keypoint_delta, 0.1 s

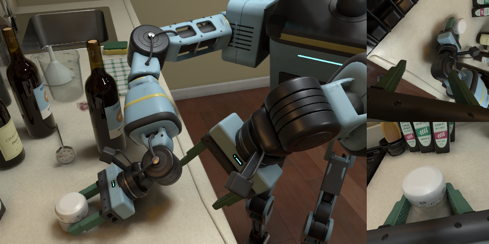R -226 555 411, -87 41 -27, -29 1 96, 62. L 32 398 362, -52 82 24, -61 -55 57, 78. Camera 574, 0 61 79, 100 0 0

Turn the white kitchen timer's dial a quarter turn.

R500500500499500504502500495 L500500500
